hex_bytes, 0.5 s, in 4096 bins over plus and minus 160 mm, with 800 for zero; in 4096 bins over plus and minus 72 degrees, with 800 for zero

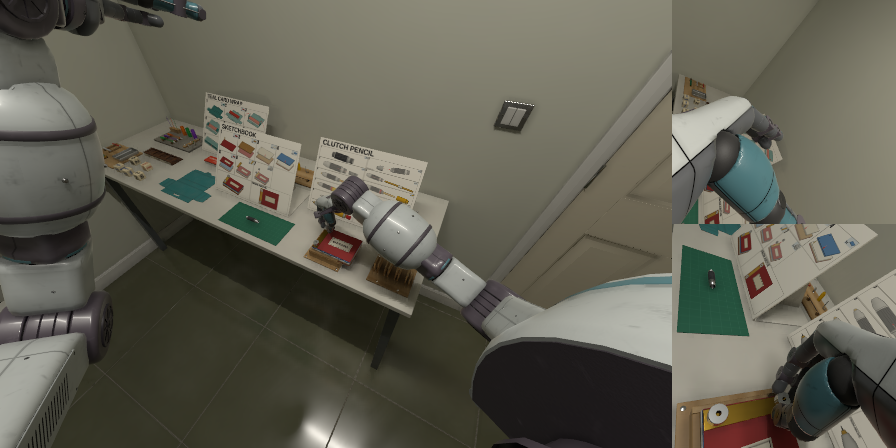R -30 669 635, -1 100 -1, -41 1 91, 9, tips 21 43 152, 33 74 154, 8 72 153. L -276 57 550, 59 30 75, 79 -4 -61, 119, tips 21 14 152, 30 -130 154, 6 -130 154. Base. Head -22 46. Camera 749, 0 72 69, 100 0 0

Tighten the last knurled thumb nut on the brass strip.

80780E7FB7FC801DA9FFF80080080080080080080180F808800800800800800800000800800800800800800800800800800800800800800
